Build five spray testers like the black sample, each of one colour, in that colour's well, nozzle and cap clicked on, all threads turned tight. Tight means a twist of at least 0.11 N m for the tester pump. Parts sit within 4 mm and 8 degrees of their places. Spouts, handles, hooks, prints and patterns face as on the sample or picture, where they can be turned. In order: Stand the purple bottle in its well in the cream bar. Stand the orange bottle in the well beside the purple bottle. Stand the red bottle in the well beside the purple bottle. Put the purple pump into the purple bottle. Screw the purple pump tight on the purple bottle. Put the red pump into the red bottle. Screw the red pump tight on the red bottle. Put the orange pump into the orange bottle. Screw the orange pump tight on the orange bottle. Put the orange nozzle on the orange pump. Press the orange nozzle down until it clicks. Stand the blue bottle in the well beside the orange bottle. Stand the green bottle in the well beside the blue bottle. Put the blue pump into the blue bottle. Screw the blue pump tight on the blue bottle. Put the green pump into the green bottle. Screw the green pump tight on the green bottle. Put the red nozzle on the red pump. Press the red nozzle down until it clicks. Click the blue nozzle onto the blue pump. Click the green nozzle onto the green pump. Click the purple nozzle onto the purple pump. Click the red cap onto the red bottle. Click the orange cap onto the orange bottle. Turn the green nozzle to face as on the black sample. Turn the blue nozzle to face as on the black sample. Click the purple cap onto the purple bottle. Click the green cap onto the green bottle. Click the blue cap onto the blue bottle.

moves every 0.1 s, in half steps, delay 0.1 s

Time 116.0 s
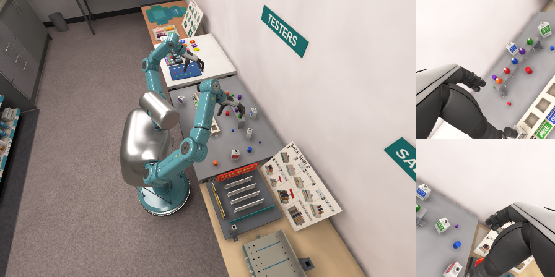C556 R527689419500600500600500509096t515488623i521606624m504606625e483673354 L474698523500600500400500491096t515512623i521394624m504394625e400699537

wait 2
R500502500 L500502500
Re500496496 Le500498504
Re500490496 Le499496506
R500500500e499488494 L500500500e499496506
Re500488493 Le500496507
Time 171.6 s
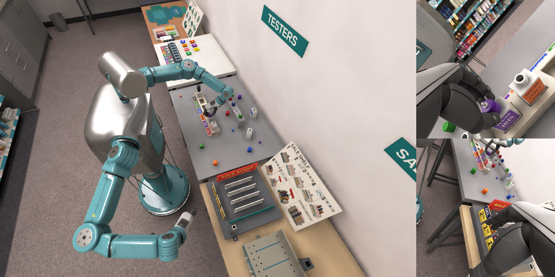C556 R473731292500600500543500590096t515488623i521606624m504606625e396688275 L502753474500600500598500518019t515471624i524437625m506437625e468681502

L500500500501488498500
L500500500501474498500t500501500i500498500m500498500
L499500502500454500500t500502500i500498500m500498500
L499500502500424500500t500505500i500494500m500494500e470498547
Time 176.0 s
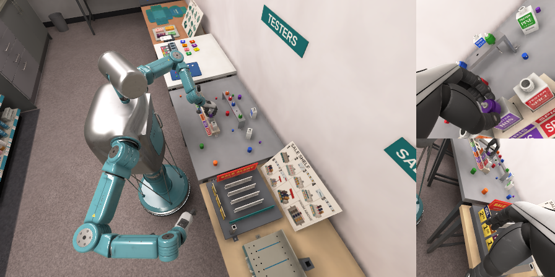C556 R473731292500600500543500590096t515488623i521606624m504606625e396688275 L502753474501600501405501469019t516471624i524436625m507436625e445682528

L500500500500570500500
L500500500500572500500
L498500499499572502500
L500500500499570502500e494468506
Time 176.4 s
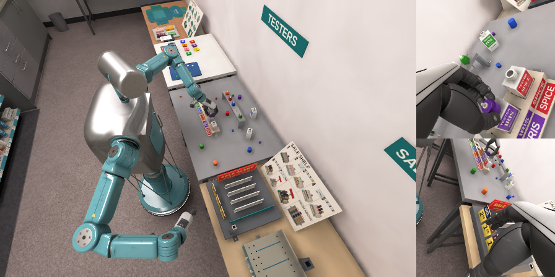C556 R473731292500600500543500590096t515488623i521606624m504606625e396688275 L502753474500600501402500521019t516471624i524437625m506436625e437678534

L500500500500564500500
L501500498500558500500
L500500500500554500500
L502500501500552500500e508508495
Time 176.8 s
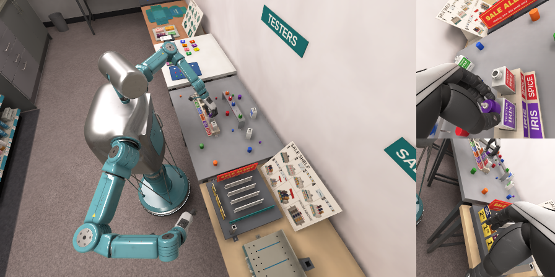C556 R473731292500600500543500590096t515488623i521606624m504606625e396688275 L502753474500600501422499563019t516471624i524437625m506437625e437672534

L502500501500552500500
L498500499500558500500
L498500499500568500500t499484495
L499500497500572500500
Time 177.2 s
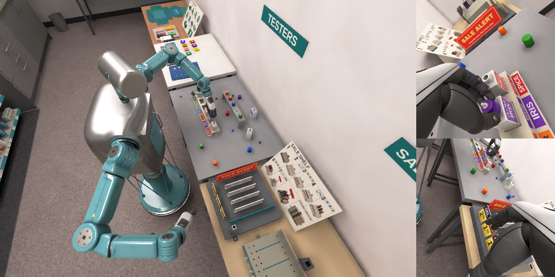C556 R473731292500600500543500590096t515488623i521606624m504606625e396688275 L502753474500600501452499588019t516470624i524437625m506437625e439675533

L499500497500572500500
L500500500500572500500
L500500500500572500500
L500500500500572500500
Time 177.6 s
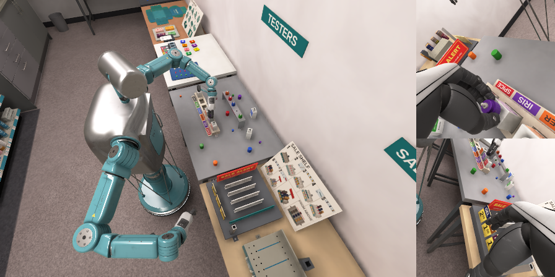C556 R473731292500600500543500590096t515488623i521606624m504606625e396688275 L502753474500600500503500600019t515470624i524437625m506436625e446680527

L500500500502570501500e550504454
L500500500503570499500
L500500500503572499500
L500500500502572501500
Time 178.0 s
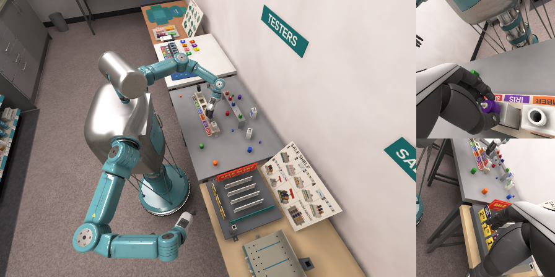C556 R473731292500600500543500590096t515488623i521606624m504606625e396688275 L502753474500600500552500585019t515470624i524437625m506436625e457682518

L500500500500570500500e540496447
L500500500500570500500
L500500500500568500500e531488454
L500502500502556501500
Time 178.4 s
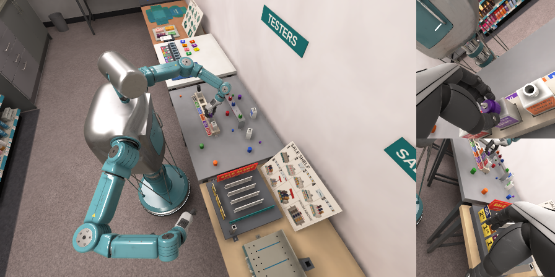C556 R473731292500600500543500590096t515488623i521606624m504606625e396688275 L502753474500600500588500547019t515470624i524437625m506436625e465682507

L503500499503540499500
L500500500501522498500
hold
hold
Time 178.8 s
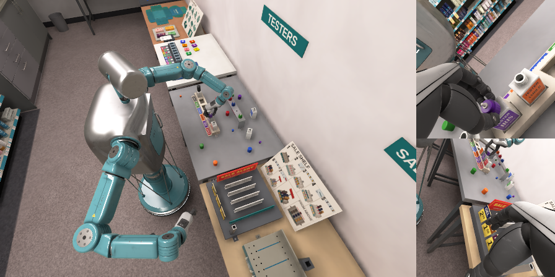C556 R473731292500600500543500590096t515488623i521606624m504606625e396688275 L502753474500600501598500518019t515470624i524437625m506436625e468681502

hold
L500500500500498500500t500492498i499504499m500504499
L500500500500494500500t500499500i500501500m500501500
L500500500500492500500t500501500i500499500m500499500
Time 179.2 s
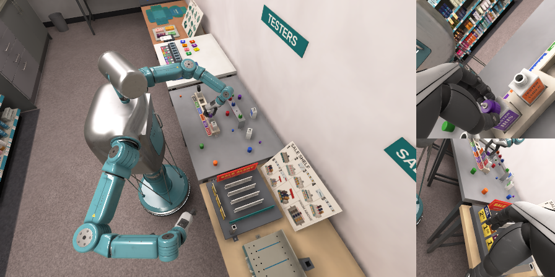C556 R473731292500600500543500590096t515488623i521606624m504606625e396688275 L502753474501600500598499518020t515471624i524436625m506436625e468681502

L500500500500488500500t500501500i500498500m500498500
L500500500500472500500t500501500i500497500m500498500
L500500500500450500500t500502500i500497500m500497500
L500500500500420500500t500506500i500493500m500494500e469500549
